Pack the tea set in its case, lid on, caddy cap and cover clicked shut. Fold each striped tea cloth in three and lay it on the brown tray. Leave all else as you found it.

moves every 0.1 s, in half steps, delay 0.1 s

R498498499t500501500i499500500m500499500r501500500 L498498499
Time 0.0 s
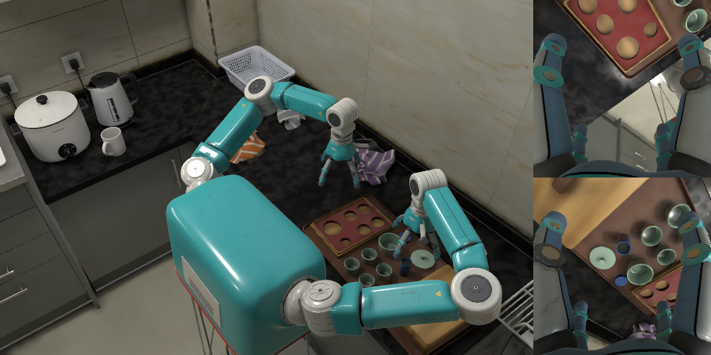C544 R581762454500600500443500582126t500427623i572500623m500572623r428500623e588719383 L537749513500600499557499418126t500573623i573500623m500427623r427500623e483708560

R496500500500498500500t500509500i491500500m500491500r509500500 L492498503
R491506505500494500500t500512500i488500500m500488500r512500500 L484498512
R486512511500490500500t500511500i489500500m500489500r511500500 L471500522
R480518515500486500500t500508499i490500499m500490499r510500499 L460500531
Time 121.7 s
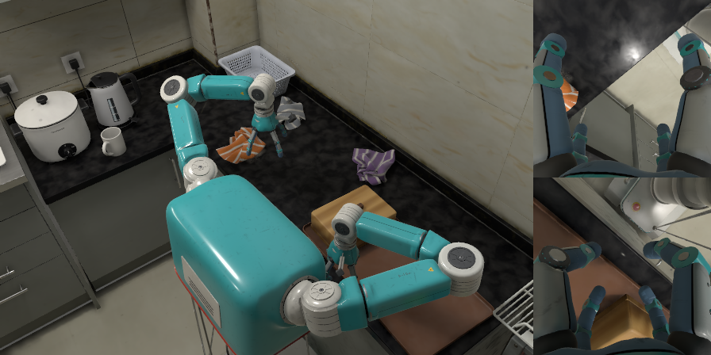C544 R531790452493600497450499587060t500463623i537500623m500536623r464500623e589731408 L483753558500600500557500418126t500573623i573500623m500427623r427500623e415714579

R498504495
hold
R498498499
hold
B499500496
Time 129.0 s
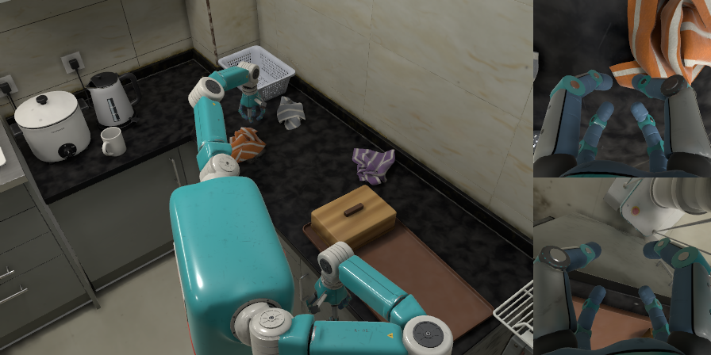C544 R519793425492600498483500599060t500463623i537500623m500536623r464500623e560732365 L468795650500600500483500401032t500523623i522500623m500478623r477500623e435723587

L500536504
L497532501
L499528502
L497524501
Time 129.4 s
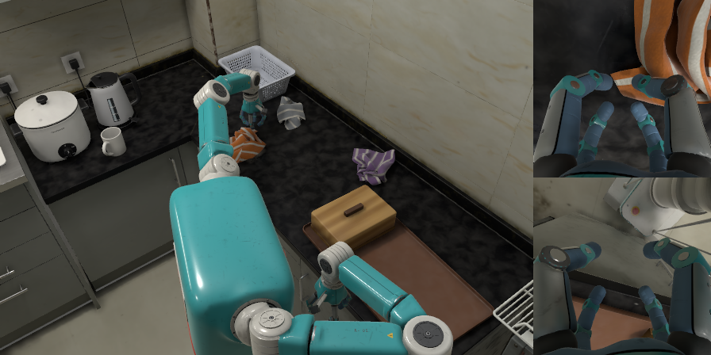C544 R519792425492600498483500599060t500463623i537500623m500536623r464500623e560732365 L468803651500600500483500401032t500523623i522500623m500478623r477500623e439726589

L500520500
L499516497
L498510499
L500506500
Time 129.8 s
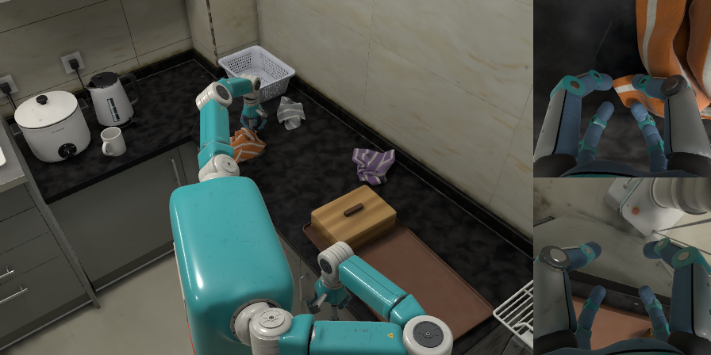C544 R519793425492600498483500599060t500463623i537500623m500536623r464500623e560732365 L468808651500600500483500401032t500523623i522500623m500478623r477500623e440729589

L500502500
hold
L498498499
hold
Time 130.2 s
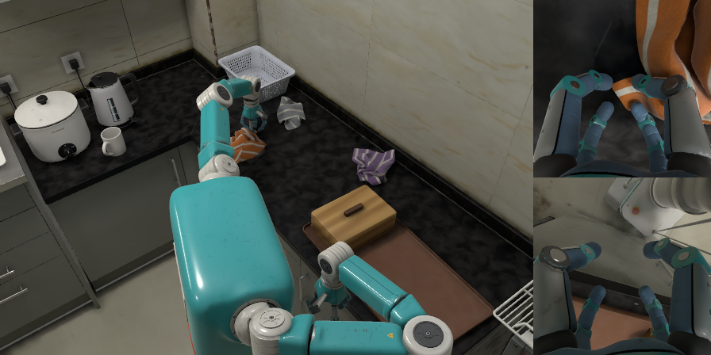C544 R519793425492600498483500599060t500463623i537500623m500536623r464500623e560732365 L468810651500600500483500401032t500523623i522500623m500478623r477500623e441729589

hold
hold
hold
hold
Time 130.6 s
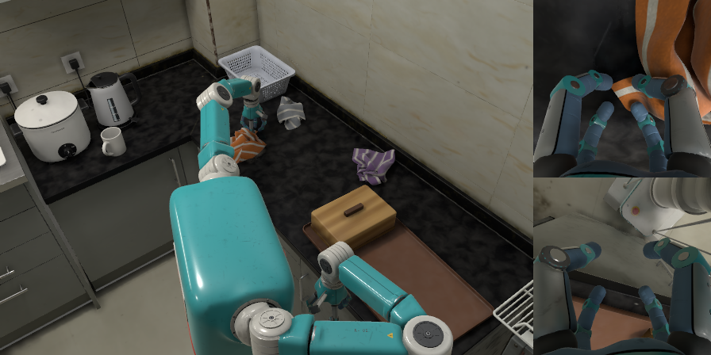C544 R519793425492600498483500599060t500463623i537500623m500536623r464500623e560732365 L468810651500600500483500401032t500523623i522500623m500478623r477500623e441729589

hold
hold
hold
hold
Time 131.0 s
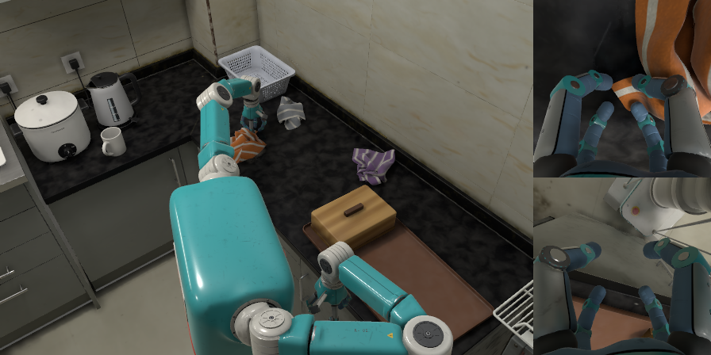C544 R519793425492600498483500599060t500463623i537500623m500536623r464500623e560732365 L468810651500600500483500401032t500523623i522500623m500478623r477500623e441729589

hold
L500500500
hold
L498500499
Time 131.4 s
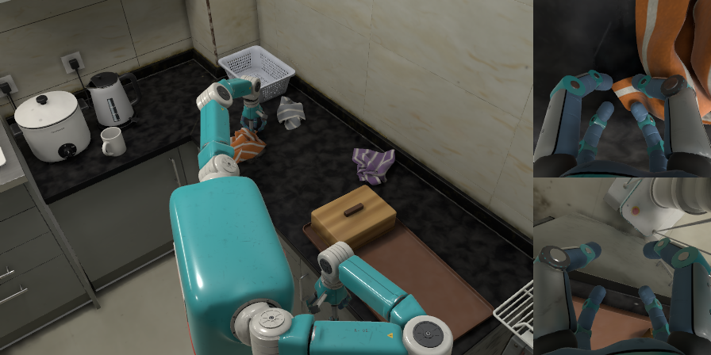C544 R519792425492600498483500599060t500463623i537500623m500536623r464500623e560732365 L468810651500600500483500401032t500523623i522500623m500478623r477500623e441729589

hold
hold
hold
L500500500
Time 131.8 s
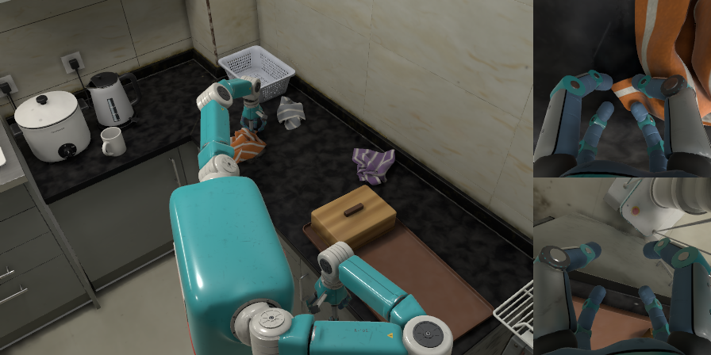C544 R519793425492600498483500599060t500463623i537500623m500536623r464500623e560732365 L468810651500600500483500401032t500522623i522500623m500478623r477500623e441729589

hold
Lt500500499
hold
hold
hold
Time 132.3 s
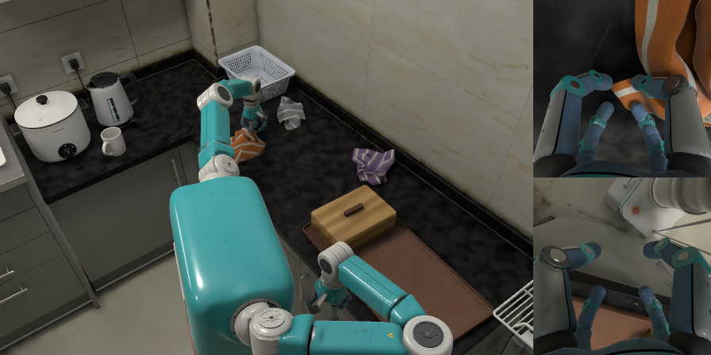C544 R519793425492600498483500599060t500463623i537500623m500536623r464500623e560732365 L468810651500600500483500401031t500522623i522500623m500478623r477500623e441730590

Lt500497501i496500500m500504500r504500500
Li495500500m500505500r505500500
Lt500496500i495500500m500505500
Lt500495500i495500500m500505500r505500500
Lt500495500i495500500m500505500r505500500
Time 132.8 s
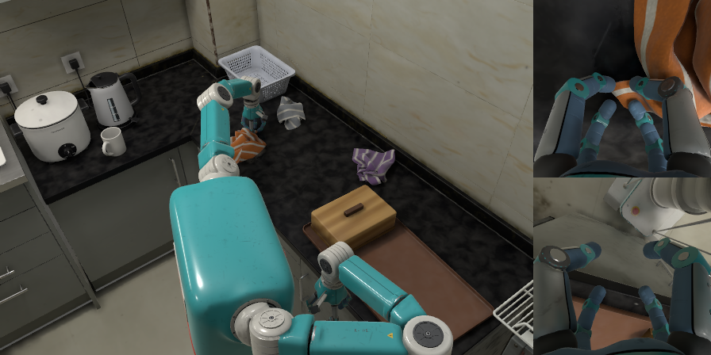C544 R519793425492600498483500599060t500463623i537500623m500536623r464500623e560732365 L468810651500600500483500401024t500519623i518500623m500482623r481500623e441730590

Lt500495500i495500500m500505500r505500500
Lt500495500i495500500m500505500r505500500
Lt500495500i494500500m500506500r505500500
Lt500495500i494500500m500506500r505500500
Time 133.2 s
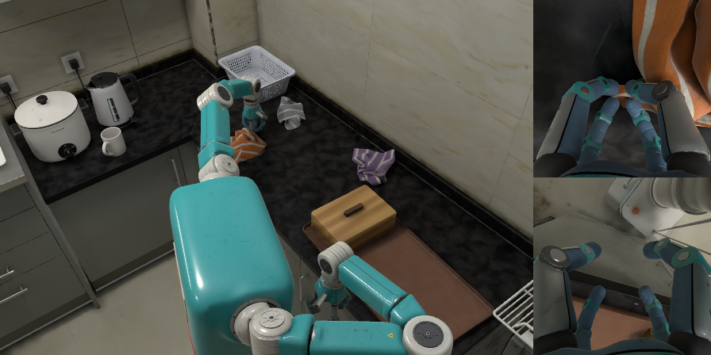C544 R519793425492600498483500599060t500463623i537500623m500536623r464500623e560732365 L468810651500600500483500401012t500513623i513500624m500487624r487500623e441730590

Lt500495500i494500500m500506500r505500500
L498500499t500495500i493500499m500507499r506500500
Lt500494500i491500499m500507500r506500500
Lt500493499i492500500m500508501r507500499
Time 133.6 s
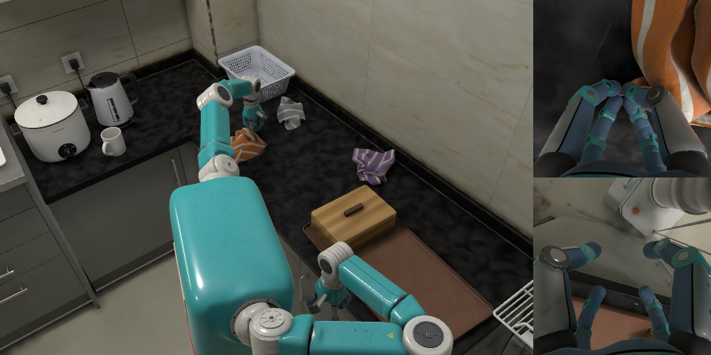C544 R519793425492600498483500599060t500463623i537500623m500536623r464500623e560732365 L468810651500600500483500401004t500509624i511500626m500492624r490500625e441730589

Lt500492498i495500497r507500500
Lt500488493i481500489m500516490r517500491
Lt500474482i459500472m500537472r536500472
Lt500464468i449500452m500547450r546500449
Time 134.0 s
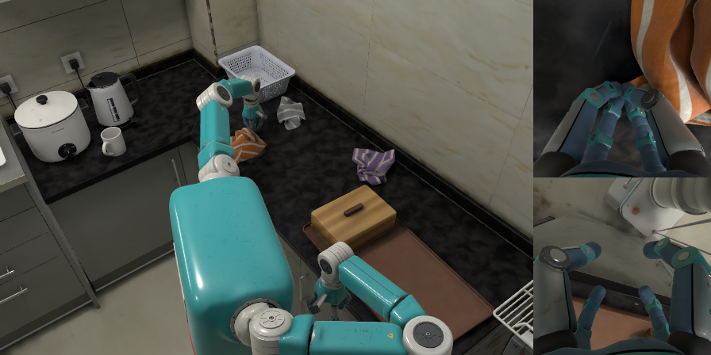C544 R519793425492600498483500599060t500463623i537500623m500536623r464500623e560732365 L468810651500600500483500401000t500507625i508500625m500498625r491500626e440729589

Lt500463464i448500444m500545448r546500443
Li449500442r545500445
Li449500440m500544447
hold
